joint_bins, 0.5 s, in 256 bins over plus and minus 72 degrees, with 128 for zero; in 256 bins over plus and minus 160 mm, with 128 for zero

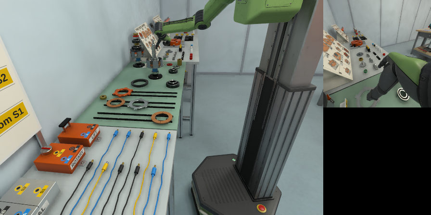R joints 11 52 60 -83 141, 362 -735 961, 28 -49 -82, -83 -55 5, 58, tips 15 -3 125, 15 97 125, 6 44 74, -10 40 66. Torso joints 816. Base. Camera 493 761 1303, -6 -86 -51, -99 10 -4

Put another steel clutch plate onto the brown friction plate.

128 128 129 128 128 155 128 128 128 128 128 128 128 128 128 128 128 128 88 128 128 128
